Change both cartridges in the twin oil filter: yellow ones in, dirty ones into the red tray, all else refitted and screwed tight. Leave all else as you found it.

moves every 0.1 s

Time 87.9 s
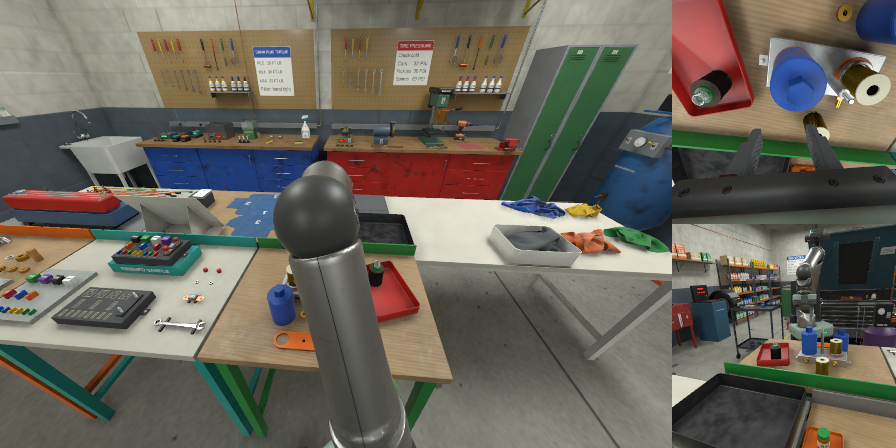C533 R503620403496598519403500476050e494534305

R550516505493453498500
R551520505494453496500e518513534
R550523505495453495500
R548526505496454494500
R546528505497455493500
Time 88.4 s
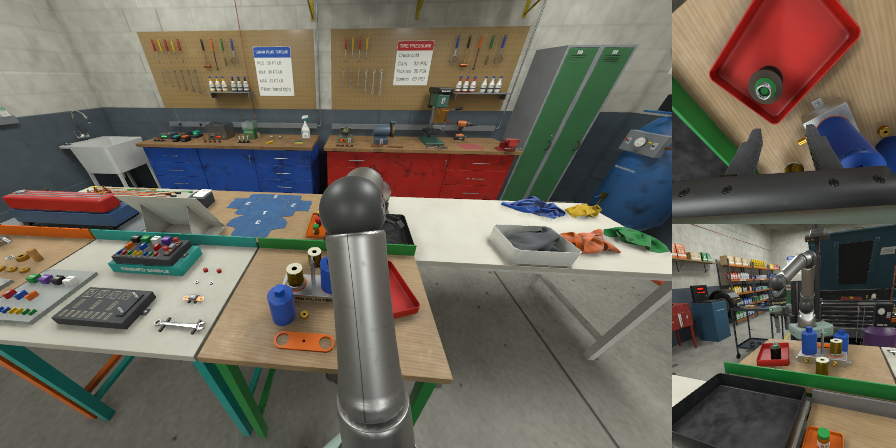C533 R530633406495600503457500410050e506541322

R536527504498461494500
R522521502499472496500
R511514501499484497500
hold
hold
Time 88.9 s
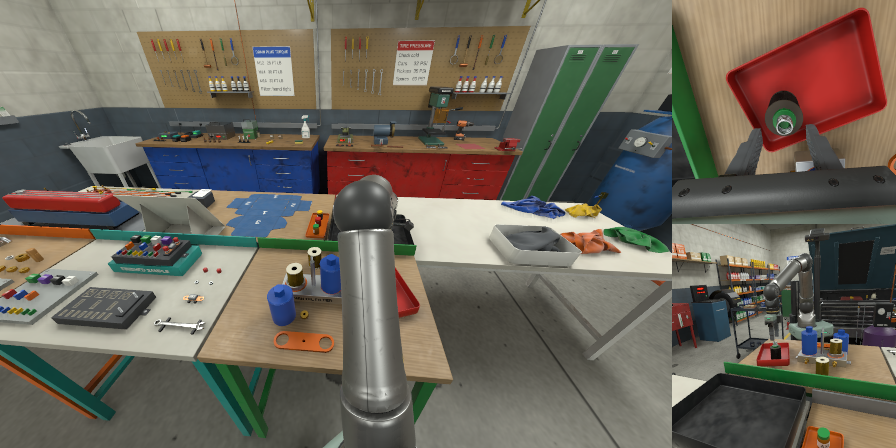C533 R539641407500600499492499400050e511546329

hold
hold
R500506499
R500513499
R499519500
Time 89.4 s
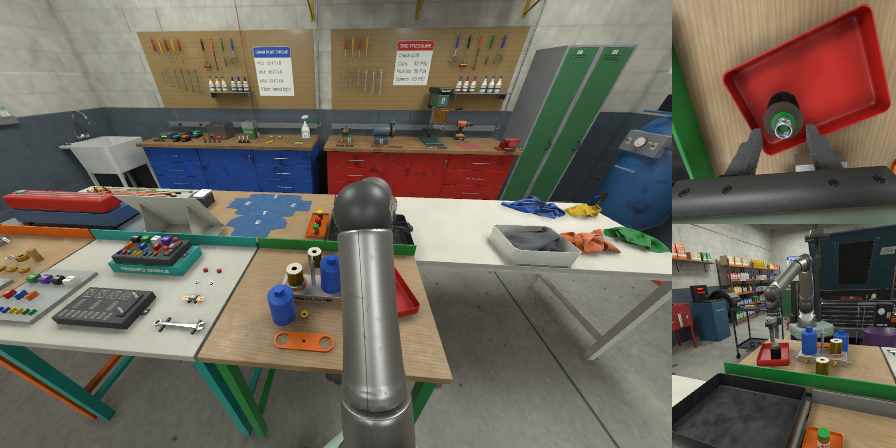C533 R539643406500600500492500400050e511546330

R499522500
R500519500
R501515500
R501507500
R500502499
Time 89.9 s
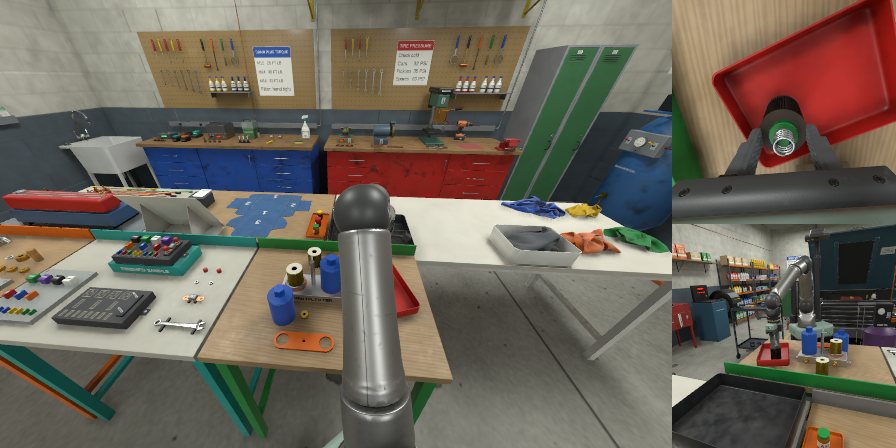C533 R539652406500600499492500400050e511549333

hold
R500500500501500500460
R500500501500500500460
R500500500500500500460
R500500500500500500490
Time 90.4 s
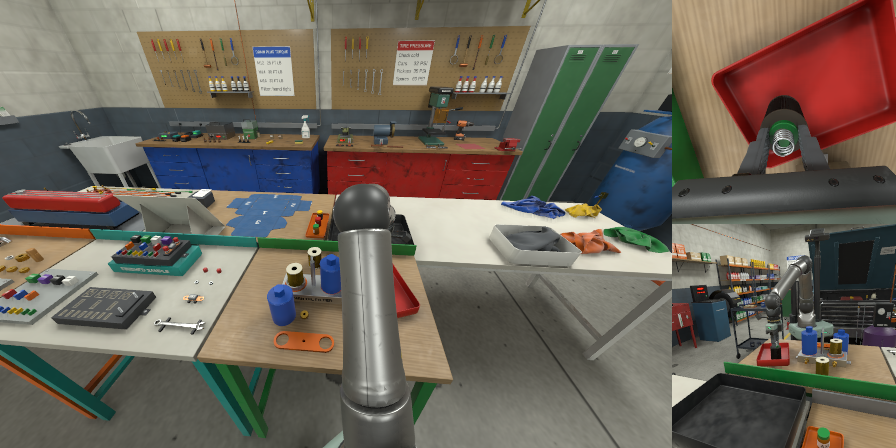C533 R539652406500600500492500400033e511549333

R500499500500500500490
R500500501500500500490
hold
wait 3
R500498500
R500495500
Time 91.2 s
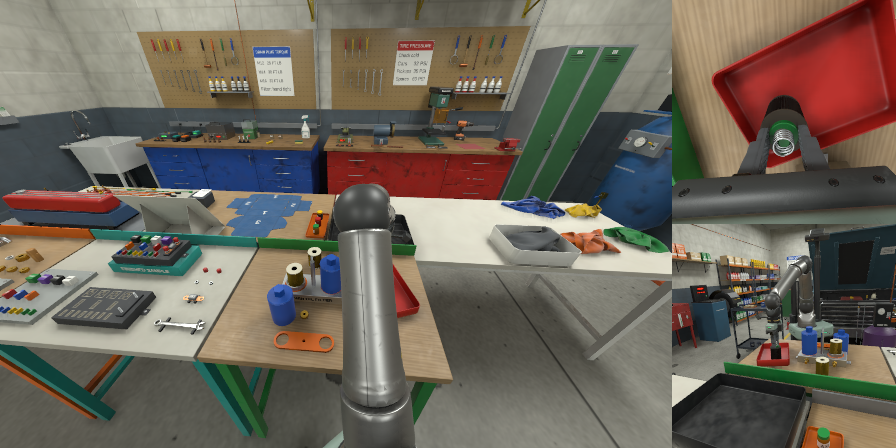C533 R539652406500600500492500400033e511549333

R500489500e497497496
R498483500e496495494
R489472498e494490487
R478464497e491486481
R468462496e488486479
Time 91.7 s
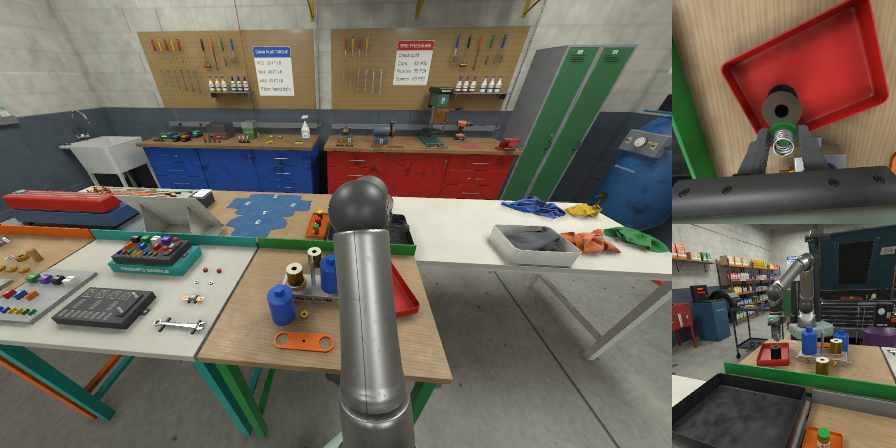C533 R534640406500600500492500400033e508544327

R460466495
R455470494
R453472494
R452476494
R451479494
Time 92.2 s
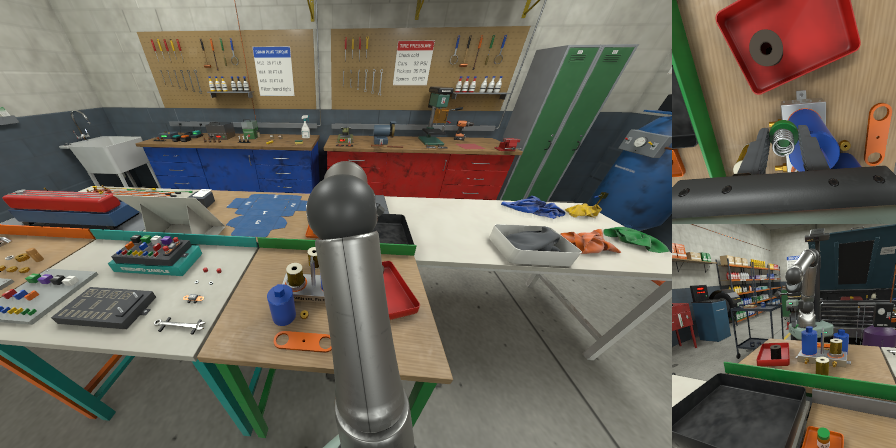C533 R510623403500600500492500400033e501538316

R450482494
R449484493
R447489493
R447495494
R447504494
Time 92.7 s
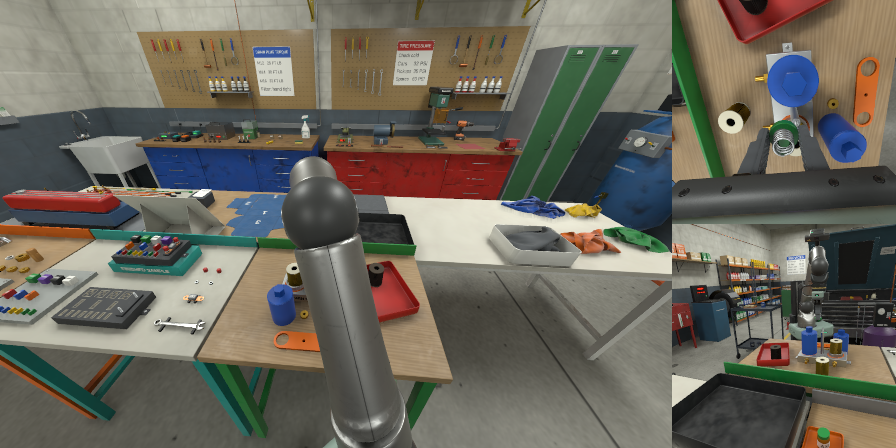C533 R481616399500600500491500400033e494538312

R450513493e479506500
R460527495e479508503
R472537497e483510507
R485533498
R494522499
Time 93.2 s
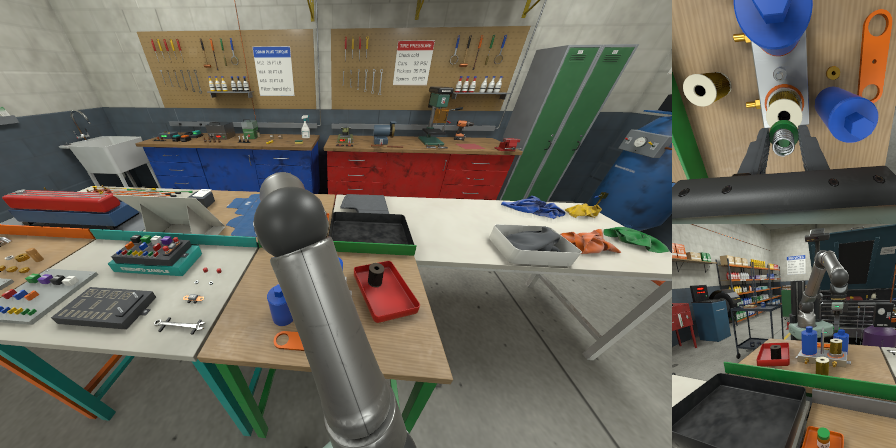C533 R462630397500600500492500400033e484542314

R499511500
hold
hold
hold
R500505500
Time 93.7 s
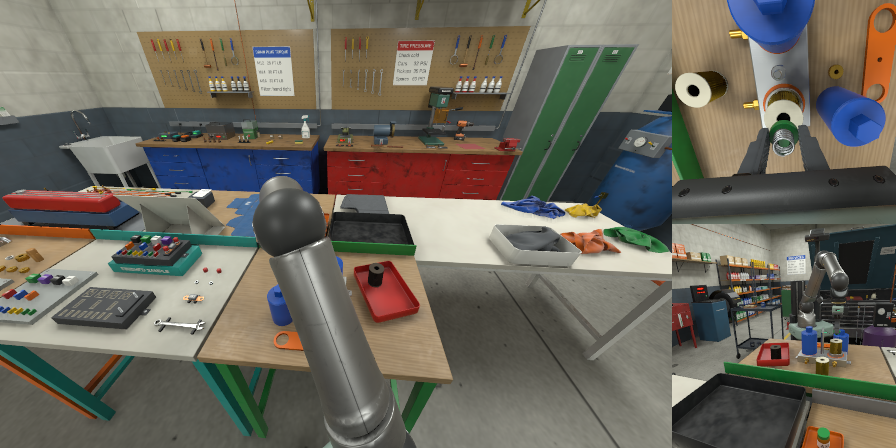C533 R462633397500600500492500400033e484543315

R501512500
R501516500
R500516500
R500513500
R500511500
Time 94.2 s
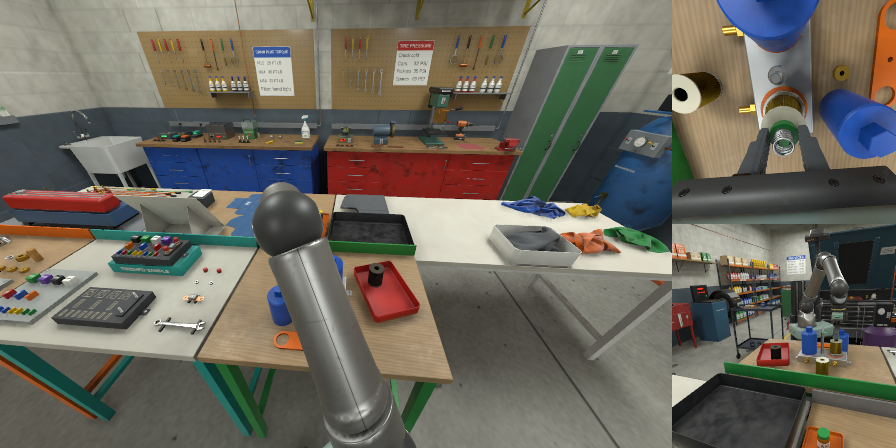C533 R462640397500600500492500400033e483544317

R501508500
R500507500
R500504500
hold
hold
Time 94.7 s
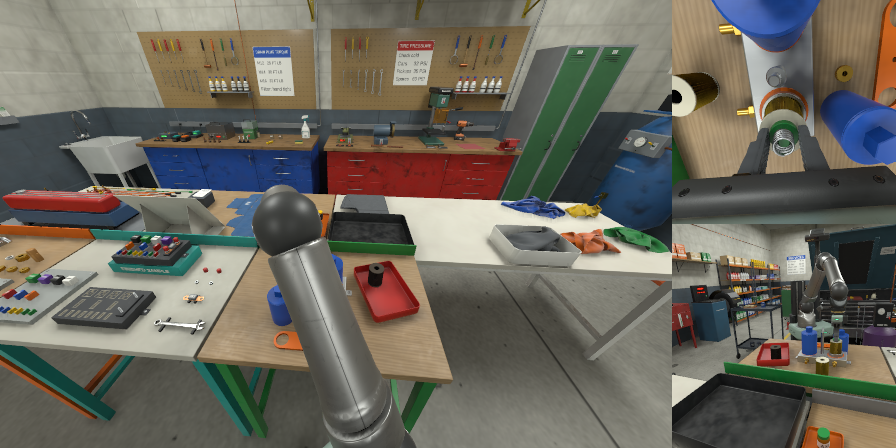C533 R462643397500600500492500400033e482545318

R500500500500500500518
hold
hold
hold
R500499500
R500496500
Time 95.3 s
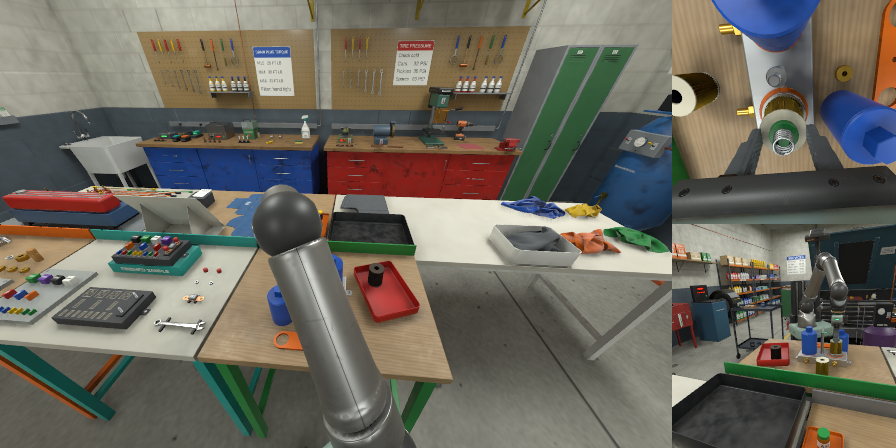C533 R462643397500600500492500400051e482545318

R500487500
R500476500
R499472495500493500500
R497477485500482500500
R493484473500471500500
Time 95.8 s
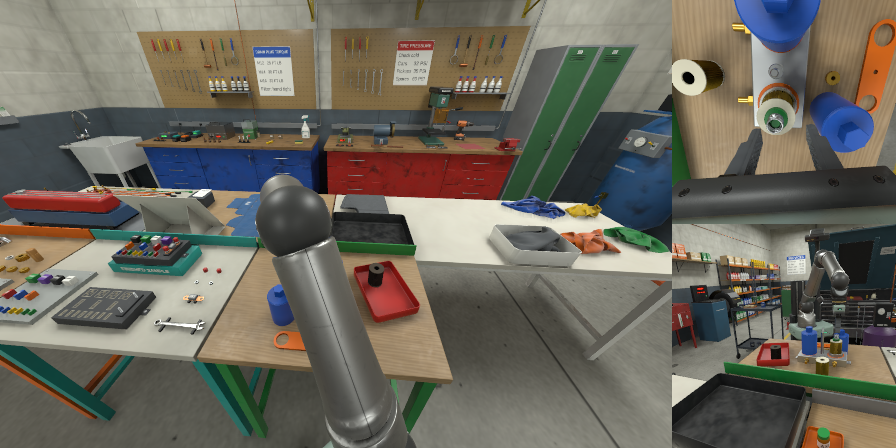C533 R461631392500600500510500401051e486541313

R490488462500462500500
R488492456500458500500
R488496455500458500500
R490502463500465500500
R494506477500476500500
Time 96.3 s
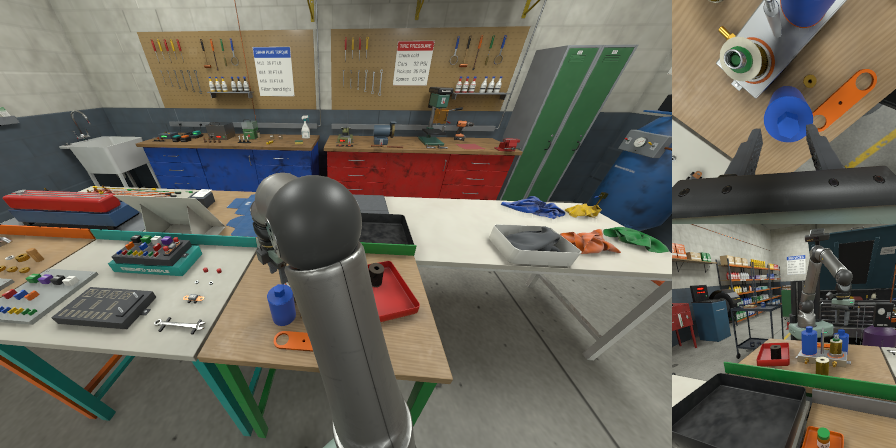C533 R455629371500600501573501432051e494532299

R497506489499486500500
R499503496
hold
hold
R500506500
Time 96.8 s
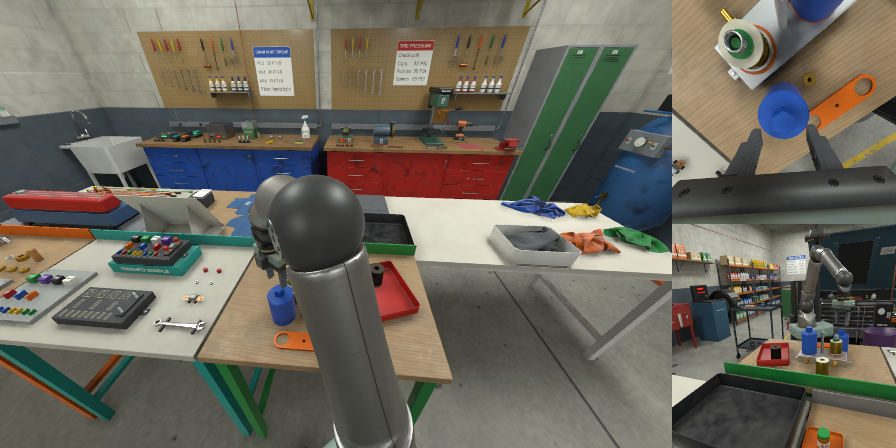C533 R455631369500600500578500438051e494532298

R500513500
R499520500e491504505
R500524501
R500521501
R500515500
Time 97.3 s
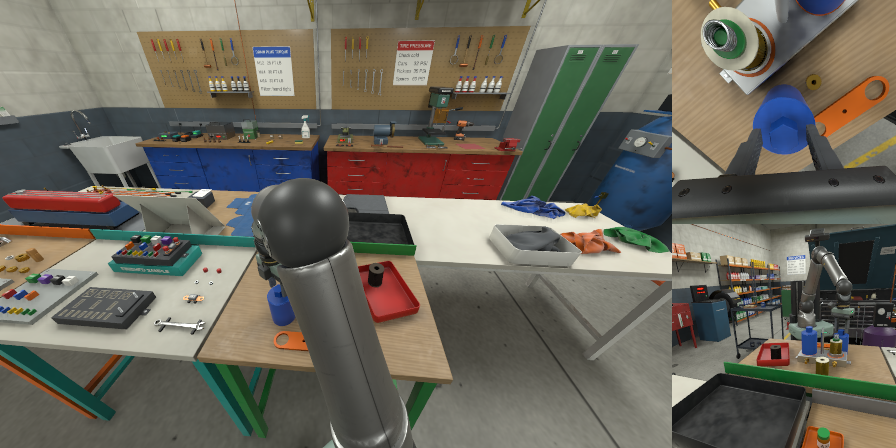C533 R455641369500600500578500437051e491534302

R500507499
hold
hold
R500500500500500500460
R500500500500500500460
